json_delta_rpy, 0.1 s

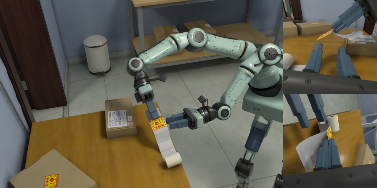R 466 -415 128, 41 67 -62, 51 39 76, 0. L 432 -364 88, 76 -65 0, -64 -75 -17, 32. Camera 1183 48 875, -65 -47 -60, -55 83 -6

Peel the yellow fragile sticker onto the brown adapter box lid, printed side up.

{"left": {"position": {"x": 4.2, "y": 5.6, "z": -4.9}}}
